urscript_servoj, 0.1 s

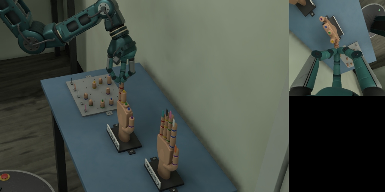R joints -17 23 100 -25 -91 -147, 530 87 247, -1 0 -100, -92 40 1, 2, tips 0 -8 152, 10 6 153, -7 4 152. Torso joints 811. Base. Camera 905 -1132 1088, -19 79 -58, 96 27 5
servoj([-0.2931, 0.4014, 1.7461, -0.4325, -1.5883, -2.5699])
rq_move(251)
set_thumb([0.000, -0.008, 0.152])
set_index([0.010, 0.006, 0.153])
set_middle([-0.007, 0.004, 0.152])
set_torso([0.811])
set_base([0.000, 0.000, 0.0000])

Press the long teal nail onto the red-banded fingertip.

servoj([-0.3071, 0.4124, 1.7948, -0.4341, -1.6422, -2.5942])
set_thumb([0.000, -0.010, 0.150])
set_index([0.010, 0.006, 0.152])
set_middle([-0.008, 0.005, 0.151])
set_base([0.000, 0.000, -0.0001])
